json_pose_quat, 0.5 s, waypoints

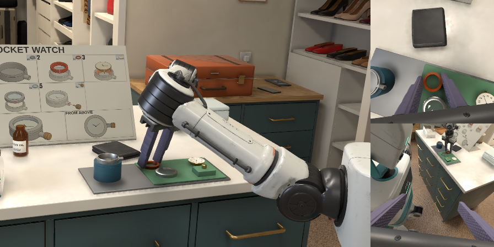R 275 -154 290, -2 75 -66, 100 0 -3, 128. L 395 589 27, 19 28 -94, 82 -58 0, 45. Base. Camera -938 374 527, 96 9 -28, 12 -99 7
{"right": {"position": [0.275, -0.154, 0.290], "rotation": [0.299, -0.649, -0.640, -0.283], "gripper": 0.128}, "left": {"position": [0.395, 0.589, 0.027], "rotation": [0.081, -0.875, -0.453, -0.151], "gripper": 0.045}, "base": [0.000, 0.000, 0.000]}

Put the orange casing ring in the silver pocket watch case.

{"left": {"position": [0.382, 0.601, 0.088], "rotation": [0.082, -0.870, -0.462, -0.150], "gripper": 0.040}}
